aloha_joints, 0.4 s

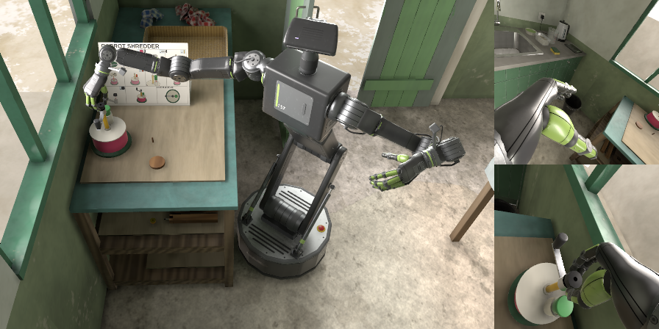R joints 61 59 5 34 48 -83 -47, 470 -705 247, 0 0 -100, 100 -2 0, 27, tips 14 25 124, 24 67 126, 6 67 125, -10 40 66, -21 39 60. L joints -46 57 96 111 132 -90 37, 233 414 456, 12 -86 -50, -99 -14 1, 96, tips 15 12 123, 21 -106 124, 4 -106 125, -13 -107 122, -28 -104 102. Torso joints 455. Base. Camera 1261 615 1575, -53 -37 -77, -60 80 3
[-0.804, 0.988, 1.683, 1.945, 2.297, -1.565, 0.641, 1.00, 0.015, 0.012, 0.123, 0.021, -0.106, 0.124, 0.004, -0.106, 0.125, -0.013, -0.107, 0.122, -0.028, -0.104, 0.102, 1.062, 1.034, 0.091, 0.595, 0.842, -1.441, -0.815, 0.28, 0.014, 0.025, 0.124, 0.024, 0.067, 0.126, 0.006, 0.067, 0.125, -0.010, 0.040, 0.066, -0.021, 0.039, 0.060, 0.455, 0.000, 0.000, 0.000]

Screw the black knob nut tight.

[-0.804, 0.988, 1.683, 1.945, 2.297, -1.565, 0.641, 1.00, 0.015, 0.012, 0.123, 0.021, -0.106, 0.124, 0.004, -0.106, 0.125, -0.013, -0.107, 0.122, -0.028, -0.104, 0.102, 0.725, 1.015, 0.172, 1.041, 0.586, -1.405, 0.046, 0.10, 0.018, 0.047, 0.118, 0.022, 0.055, 0.123, 0.006, 0.059, 0.122, -0.010, 0.040, 0.061, -0.020, 0.040, 0.055, 0.455, 0.000, 0.000, 0.000]
